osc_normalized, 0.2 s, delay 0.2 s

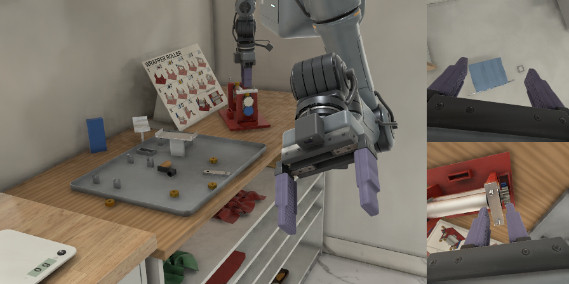R 44 -642 1027, 1 0 -100, -8 100 0, 29. L 161 702 1208, 19 82 -54, -77 47 44, 94. Base. Camera 331 1212 1499, -8 -93 -35, -99 10 -4

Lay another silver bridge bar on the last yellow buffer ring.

[0.085, 0.236, -0.035, -0.002, 0.000, -0.072, 0.24, 0.000, 0.000, 0.000, 0.000, 0.000, 0.000, -1.00, 0.000, 0.000, 0.000]
